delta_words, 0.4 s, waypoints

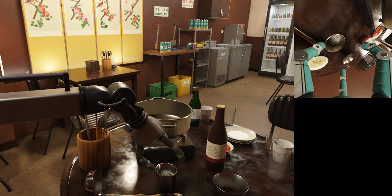R 60 384 610, 53 83 19, 78 -56 27, 100, tips 0 -58 147, 50 29 147, -50 29 147. Camera 513, 0 31 95, 100 0 0

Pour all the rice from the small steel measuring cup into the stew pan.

R down 49 open 1t500500500i500500500m500500500
